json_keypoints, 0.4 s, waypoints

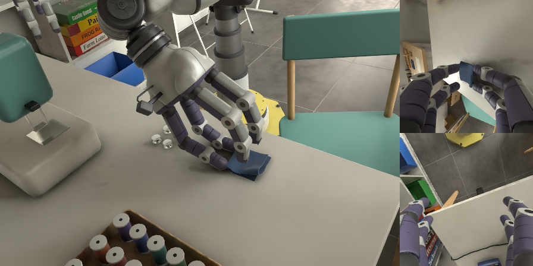R 649 -398 134, 0 0 -100, 53 85 0, 202, tips 29 -117 235, 29 116 235, -29 116 235, -29 -116 235. L 949 418 39, 7 64 -76, -7 -76 -65, 37, tips 29 31 234, 29 -32 235, -29 -31 234, -29 31 234. Camera 1421 633 516, -66 -41 -64, -43 89 -13
{"right": {"points": [648.6, -398.1, 253.7, 589.6, -492.0, 133.7, 707.6, -304.3, 133.7], "thumb": [29.5, -116.6, 234.7], "index": [29.5, 116.4, 234.7], "middle": [-29.5, 116.4, 234.7], "ring": [-29.5, -116.4, 234.7]}, "left": {"points": [941.4, 341.2, 130.9, 947.4, 396.6, 20.9, 951.2, 439.9, 57.6], "thumb": [29.0, 30.7, 233.9], "index": [29.5, -31.7, 234.6], "middle": [-29.5, -31.3, 234.5], "ring": [-29.5, 30.9, 234.1]}}

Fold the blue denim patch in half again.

{"right": {"points": [648.7, -398.0, 253.9, 589.7, -491.8, 133.9, 707.6, -304.1, 133.9]}, "left": {"points": [940.0, 327.9, 136.7, 945.3, 380.5, 24.8, 949.6, 426.9, 63.1], "thumb": [28.7, 34.6, 235.7], "index": [29.5, -32.3, 235.0], "middle": [-29.5, -31.7, 233.9], "ring": [-29.5, 33.3, 235.1]}}
